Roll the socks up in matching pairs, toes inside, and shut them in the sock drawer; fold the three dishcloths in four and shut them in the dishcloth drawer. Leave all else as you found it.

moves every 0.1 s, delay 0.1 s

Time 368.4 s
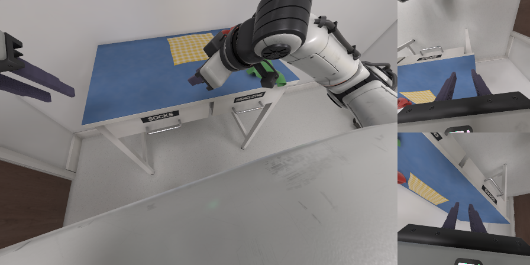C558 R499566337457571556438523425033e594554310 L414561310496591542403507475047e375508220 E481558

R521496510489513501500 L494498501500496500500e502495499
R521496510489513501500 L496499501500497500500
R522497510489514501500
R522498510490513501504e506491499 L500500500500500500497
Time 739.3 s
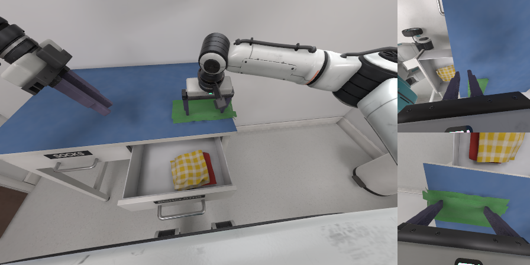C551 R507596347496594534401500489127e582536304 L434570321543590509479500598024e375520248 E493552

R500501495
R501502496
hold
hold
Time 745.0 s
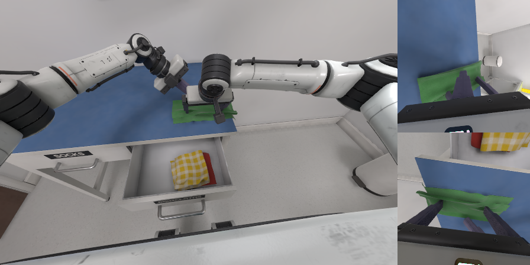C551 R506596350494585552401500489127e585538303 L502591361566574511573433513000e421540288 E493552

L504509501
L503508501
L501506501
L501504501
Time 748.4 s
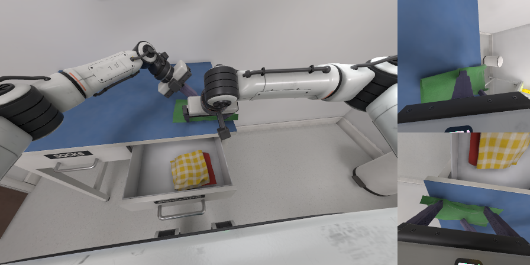C551 R508595338494585553401500489127e587537303 L504595362566574511573433513000e423543289 E493552

hold
R499500500
R499495500
R500490500
R500486501
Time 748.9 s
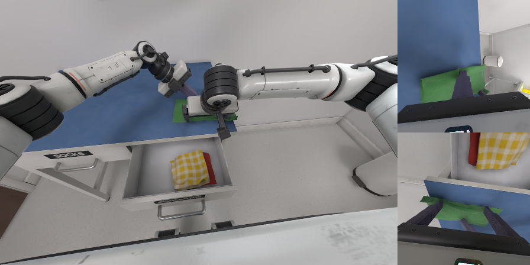C551 R508595338494585552401500489127e587537303 L504595362566574511573433513000e423543289 E493552

R501485501500500500496
R504487501500500501500
R508489500499500502496
R514488501498500504496
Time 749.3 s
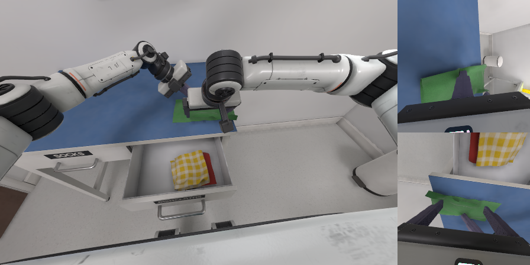C551 R509589338494585552401499489123e588535302 L504595362566574511573433513000e423543289 E493552

R521489501497500505500
R526490501497499506496e535498482
R528490501496499507496e538497478 Le500498500
R530491501496499507500
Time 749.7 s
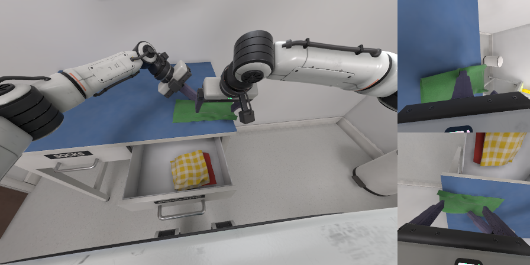C551 R517584338487586549401491488119e601534297 L504596362566574511573433513000e423543289 E493552

R531492501496499507496
R529492502496500507500
R526493502496500506496
R521495501497500504500
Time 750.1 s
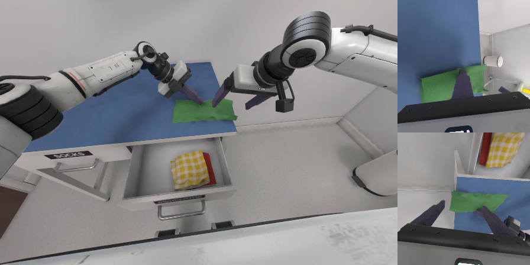C551 R531580339476587544403480488115e616535285 L504596362566574511573433513000e423543289 E493552

R516497501498500503496
R508498501499500502500
R502500500500500501496
R500500500500500500500
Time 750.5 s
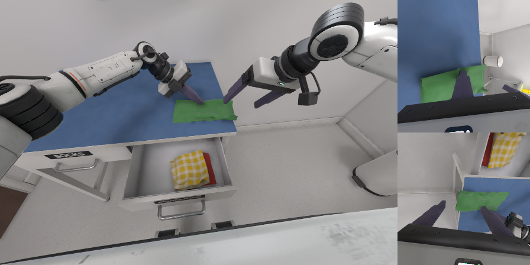C551 R538578339471587541404474488111e622535278 L504596362566574511573433513000e423543289 E493552

R500500500500500500496
R500500500500500500496
hold
R500501501500500500496
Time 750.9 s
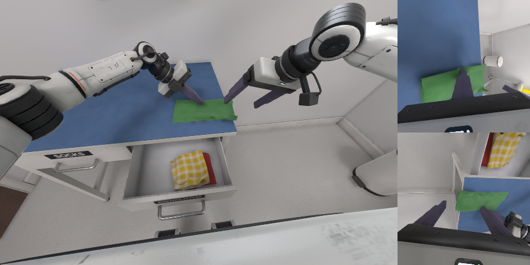C551 R538578339471587541404474488107e623535278 L504596362566574511573433513000e423543289 E493552

R500501501500500500496
R500500500500500500496
hold
R500500500500500500496
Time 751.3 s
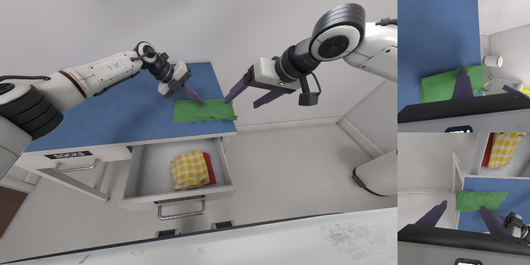C551 R538578339471587541404474488103e623535278 L504596362566574511573433513000e423543289 E493552

hold
R500500500500500500496
hold
R500500500500500500496
hold
R500501501500500500496
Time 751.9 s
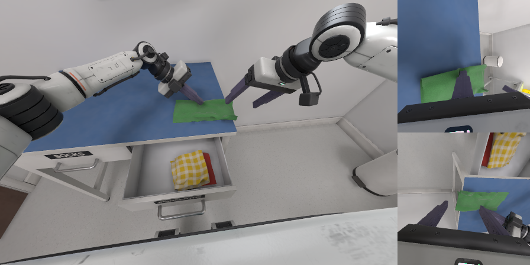C551 R538578339471587541404474488095e623535278 L504596362566574511573433513000e423543289 E493552

R500501501500500500496
hold
R499500500500500500496
hold
R500500500500500500496
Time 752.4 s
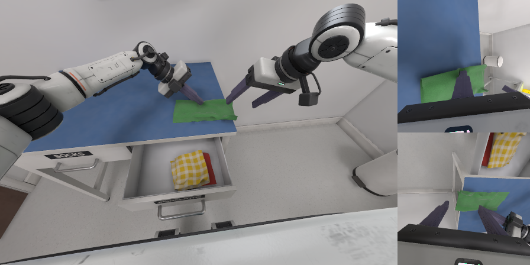C551 R538578339471586541404474488091e623535278 L504596362566574511573433513000e423543289 E493552

hold
R500500500499500500496
hold
hold
hold
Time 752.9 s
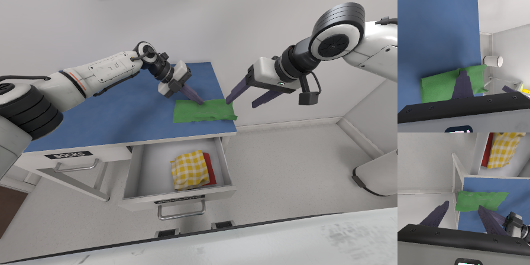C551 R538578339471587540404474489091e623535278 L504596362566574511573433513000e423543289 E493552

hold
R500500500500500500496
hold
R500500501500500500496
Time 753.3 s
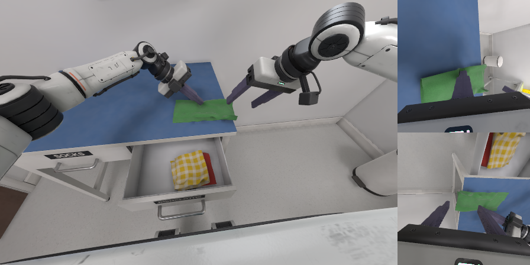C551 R538578339471587540404474489087e623535278 L504596362566574511573433513000e423543289 E493552

R500500501500500500496
R500501500500500500496
R500501500500500500496
R500500500500500500496
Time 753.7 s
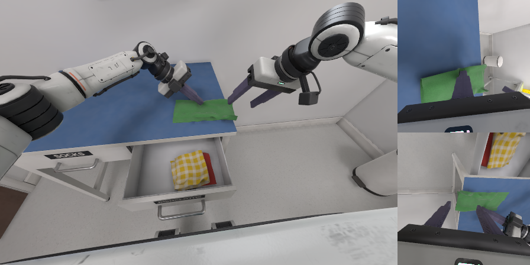C551 R538578339471587541404474488079e623535278 L504596362566574511573433513000e423543289 E493552

R500500500500500500496
R500500500500500500496
R500500500500500500496
R500500500500500500496
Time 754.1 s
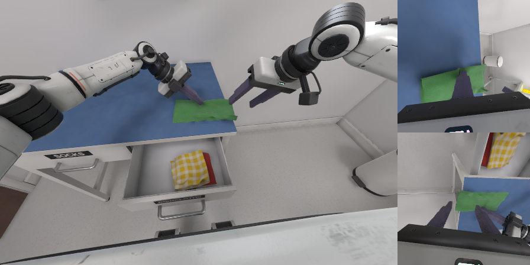C551 R538578339471587541404474488070e623535278 L504596362566574511573433513000e423543289 E493552

R500500500500500500496
R500501501500500500496
R500501501500500500496
R501500500500498499496 L499500500
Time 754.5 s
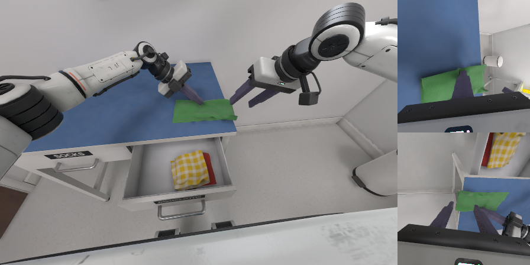C551 R538578339471587541404474489062e623535278 L504596362566574511573433513000e423543289 E493552

R502500500501496499500 L498497500
R503500501502495499500 L497493500
R504500501502493499500 L498490499
R504499501502491499500 L498490499
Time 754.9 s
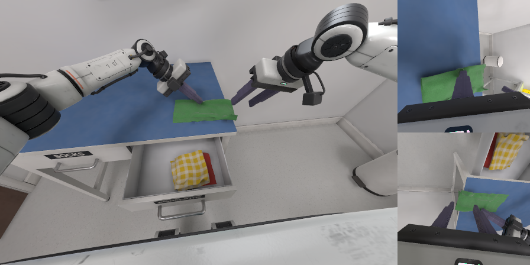C551 R539578339470586541405475483059e623535277 L503594362566575511573433513000e422542289 E493552

R505499501502491499500 L497491500
R505500501502491499497 L496492499500499500510
R505500501502490498500 L495494498499498500506
R504499500502490498496 L493495497497496501508
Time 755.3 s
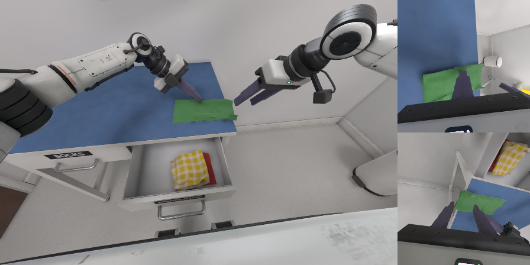C551 R541578340466586538408478467059e626536274 L502590361566575512573433514000e420540288 E493552

R504499501502490498500 L492495496495494501500
R503500501502489499500 L491495496494492501509
R502500500502489499500 L490496495493490501500
R502500500503490498500 L490496494492488502503
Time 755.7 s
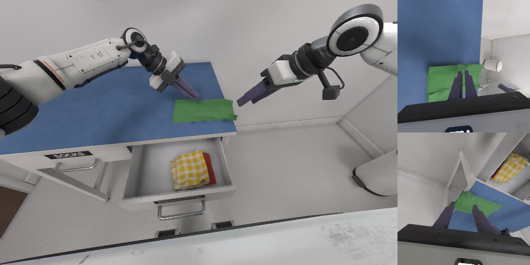C551 R542578340461585535415481452055e627536272 L498588359563576513572436527008e417537287 E493552

R501501500503490498497 L490496493491487502500
R500501500502489498500 L489497493490486502503
R499501500502488498500 L488497493489485502500
R499502500503487498500 L489497492489486502503
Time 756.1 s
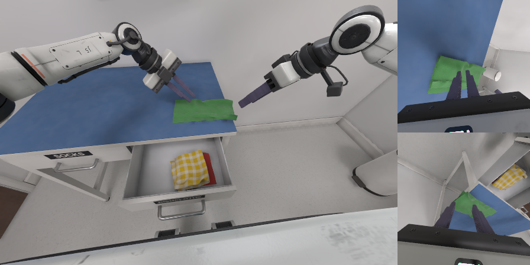C551 R543578340458585532424486437052e627537272 L493586356558580515565443550014e412533285 E493552

R500503500503487498500e501498500 L489498492490486502500
R500503500503487498497 L490499493490486502503
R499502500503486498500 L491498494491487502500
R499503499503486498500 L491499494491487502503
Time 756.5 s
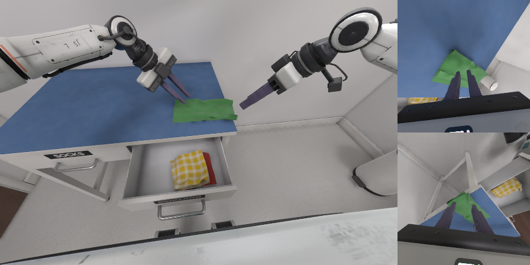C551 R543578340455585527438492422049e627536272 L489585353553584514553455572020e409528283 E493552

R499504500503486498500 L492500494491488502500
R499504500503486498497 L492502493491488502504
R500504500503486498500 L492502493491487502500
R500504500503486498500 L492501493491487502503
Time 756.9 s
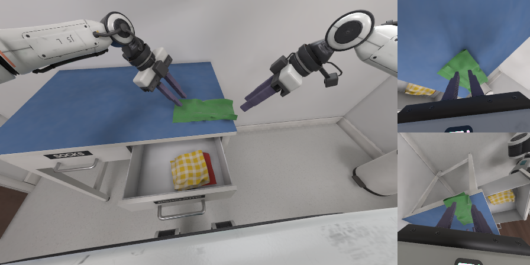C551 R542580340452586520457497410046e626537273 L485585350547587512538467586027e408525282 E493552

R499504500503487498500 L493502493490487502500e502490499
R499504500503487498500 L493503494490486502504
R499504500503488498500 L493503494491487502500
R500503500503489498496 L493503493491488502503
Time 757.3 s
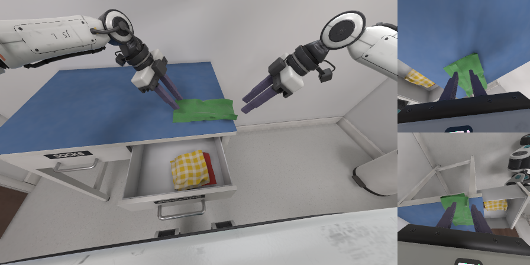C551 R542582340451586515474502403046e624538275 L482586348543590509522480595034e408521282 E493552

R500503499503489498500 L494502494492488502500
R499503500502491499495 L494502495492489502503
R499503500501492499500 L495502495493490502500
R500502500501493499500 L496502496494492501504
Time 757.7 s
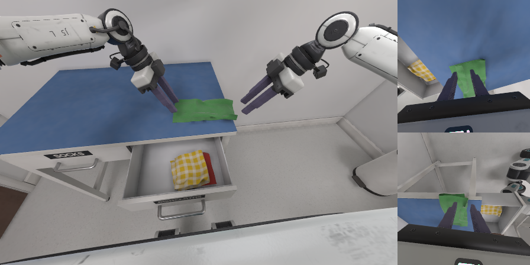C551 R542583340451587510490506401041e623539277 L479587345539592505504493600040e408519281 E493552

R500502500502494499500 L496502496495494501500
R500501500501496499500 L497502498497496501500
R500500500 L499500499499498500500
hold
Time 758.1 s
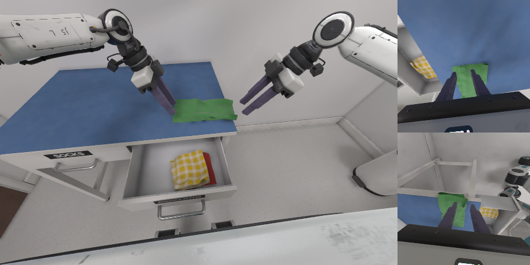C551 R542584340452587507500508400041e622540279 L477588343537593502493500600044e408519281 E493552

hold
hold
R499501500500501499496 L501502499500501505500
R498502499499503498500 L501505498500501510500
R497502498498504497496 L501506497500501512500
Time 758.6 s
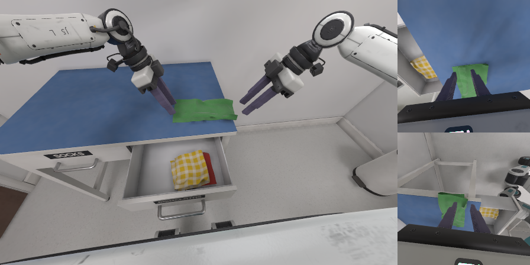C551 R541584340453588507499508400041e622540279 L478588343535594502494500600044e409518282 E493552

R496502498498504496500 L500507497499501513500
R496502498497505496495 L501507497499500511500
R496502498497505496500e495494506 L500507498500500508500
R496503498497505496500 L500507498
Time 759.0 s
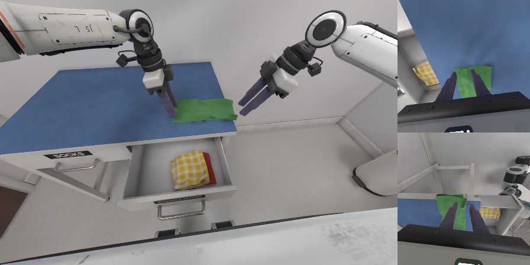C551 R540585339458590507493505400037e620539281 L478591342518598501495500600044e418514284 E493552

R496503498497505496500 L500508499
R496504498498504496496 L500508500
R496503498498504497496 L500506500500500500500
R496503499498503498496 L500505499
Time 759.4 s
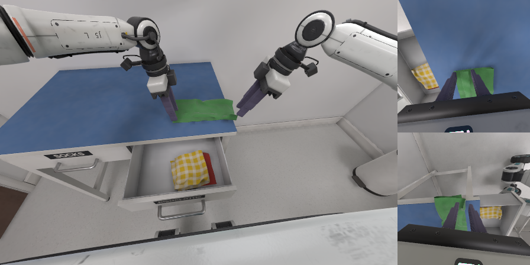C551 R538587338464593507486501401030e617537284 L478595341514599501495500600044e419515285 E493552

R497504499 L500504499
R497505499 L500502499
R497506499 L501501498
R497507500 L501500497
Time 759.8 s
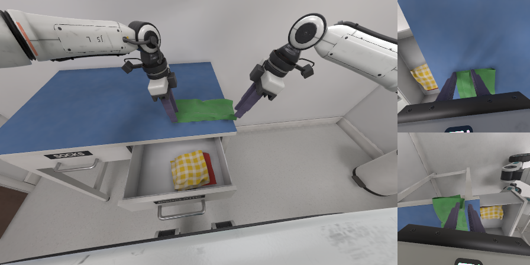C551 R537588337466594506483500401026e616538285 L478596341514599501495500600044e419516285 E493552

R497508501 L500500496
R497508501 L500500496
R497508501 L501500497
R497508500 L501498498
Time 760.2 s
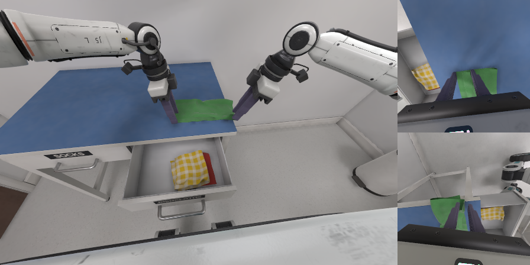C551 R535591338466594506483500401026e615539286 L478597339514599501495500600044e418515285 E493552

R498507500 L501497498
R499505501 L500497498
R499504501 L500496498
L500496498
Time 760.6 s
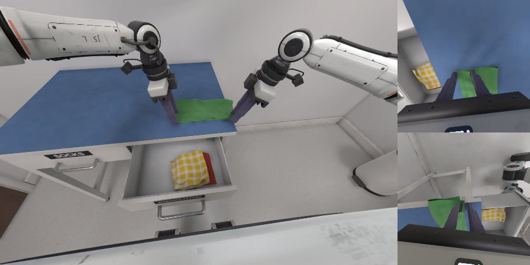C551 R534595338466594506483500401026e615540286 L478596338514599501495500600044e418515284 E493552

L501496498
R500500500 L501497498
L500498498
L500499498
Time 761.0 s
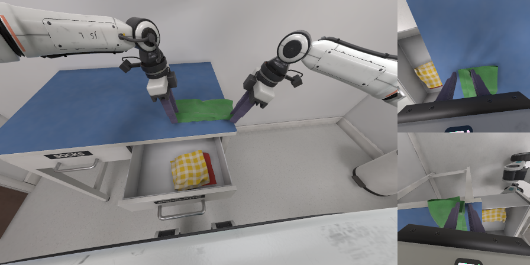C551 R534595338466594506483500401026e615540286 L479594338514599501495500600044e418514284 E493552

hold
hold
hold
L500503500
L500505500
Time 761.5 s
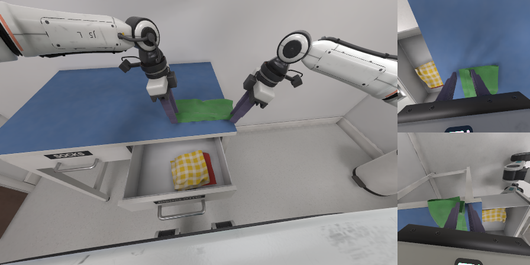C551 R534595338466594506483500401026e615540286 L479594337514599501495500600044e417513284 E493552

L500506500
R500500500500501500497 L500504500
L500502499
L500500497
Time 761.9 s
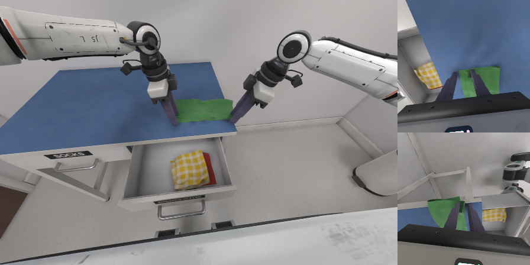C551 R534595338466594506482500402026e615540286 L479596337514599501495500600044e417514284 E493552

R500500500500500500495 L500500496
L501499497500500500496
R500500500500500500496
R500500499 L500499500500500500496
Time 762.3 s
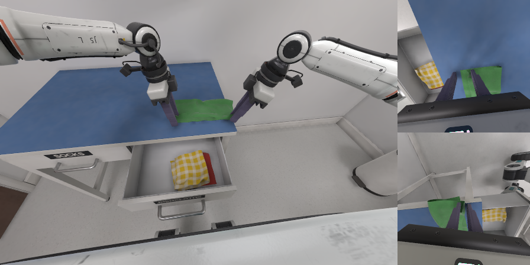C551 R534595338466594506482500402019e615540286 L479596336514599501495500600044e417514284 E493552

R500500499500500500497 L500499501
L500499501500500500496
hold
L501500500500500500496
